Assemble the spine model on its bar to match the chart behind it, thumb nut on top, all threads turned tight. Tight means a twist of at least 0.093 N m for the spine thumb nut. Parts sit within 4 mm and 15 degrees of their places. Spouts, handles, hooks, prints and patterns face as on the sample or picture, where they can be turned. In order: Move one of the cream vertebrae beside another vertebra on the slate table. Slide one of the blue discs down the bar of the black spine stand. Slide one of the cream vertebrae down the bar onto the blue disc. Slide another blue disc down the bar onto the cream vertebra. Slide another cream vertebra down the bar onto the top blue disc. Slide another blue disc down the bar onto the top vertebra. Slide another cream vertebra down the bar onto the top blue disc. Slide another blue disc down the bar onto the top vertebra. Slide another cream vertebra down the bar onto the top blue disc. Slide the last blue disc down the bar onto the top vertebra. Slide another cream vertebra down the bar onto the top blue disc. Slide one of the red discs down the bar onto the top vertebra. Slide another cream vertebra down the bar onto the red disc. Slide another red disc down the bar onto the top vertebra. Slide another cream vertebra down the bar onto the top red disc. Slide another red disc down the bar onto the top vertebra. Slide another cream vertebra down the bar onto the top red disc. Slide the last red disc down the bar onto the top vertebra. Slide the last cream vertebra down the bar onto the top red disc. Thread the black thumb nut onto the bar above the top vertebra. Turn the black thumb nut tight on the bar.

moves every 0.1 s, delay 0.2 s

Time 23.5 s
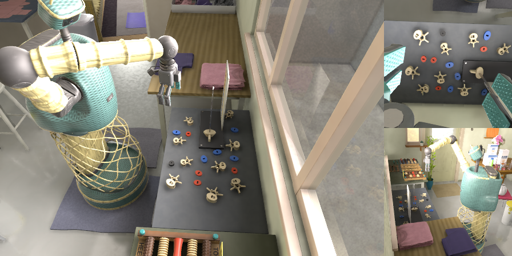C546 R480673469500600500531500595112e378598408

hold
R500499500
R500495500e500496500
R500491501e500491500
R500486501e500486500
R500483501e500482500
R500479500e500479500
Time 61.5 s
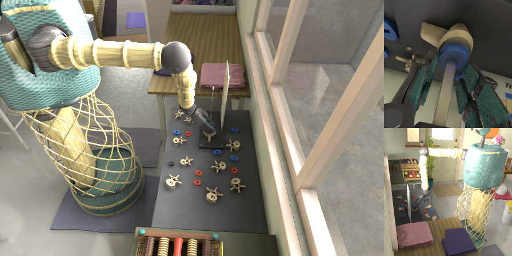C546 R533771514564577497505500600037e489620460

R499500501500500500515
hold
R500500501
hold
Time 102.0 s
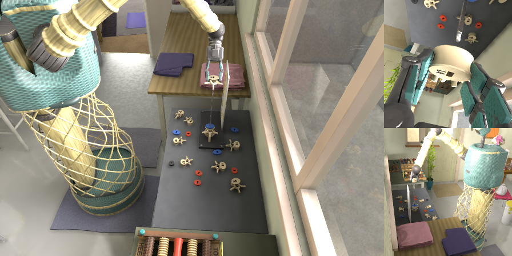C546 R531679513496577436600500494051e467553492

hold
hold
R500509499
R501517499499499500500
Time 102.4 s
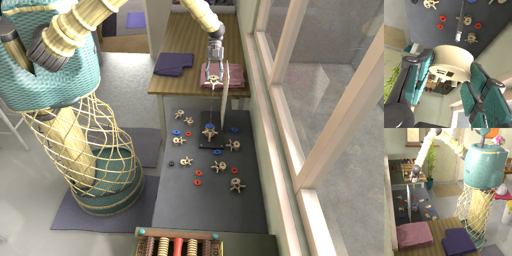C546 R531679513497577436600500495051e467553491

R501519499
R501515501e504507506
R500512501e503506505
R499512500e504507503
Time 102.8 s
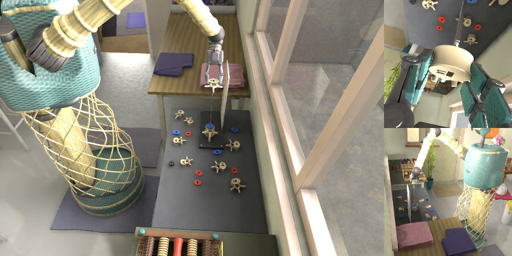C546 R531685512497576435600500495051e469557493

R499516499e505509503
R500522500e507512504
R500531501e510519506
R499538501e513525508
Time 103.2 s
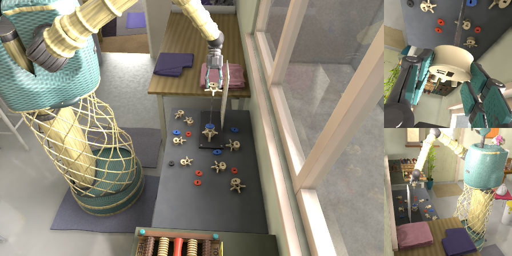C546 R531691512497576435600500495051e471560495

R500542500e513527508
R500543500e513529508
R499543500e512530509
R499543501e511530509
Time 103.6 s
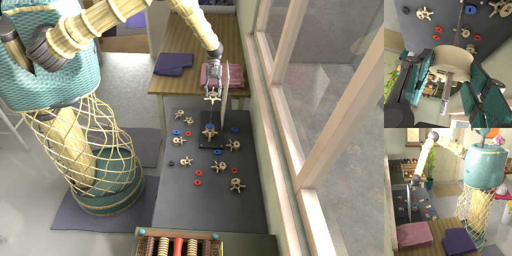C546 R531704512497576435600500495051e476570498

R499543501e511532507
R500543501e510533508
R500543500e509533507
R500542500e508533508
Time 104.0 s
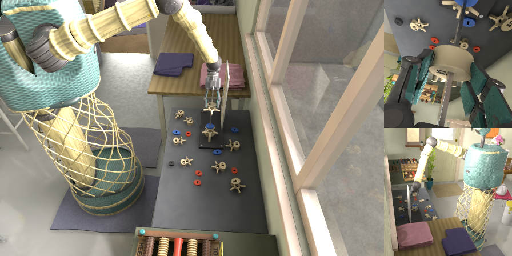C546 R531723512497576435600500495051e482584502

R499542501e507534507
R499541501e506535508
R499536500e504529506
R500528500e503524505
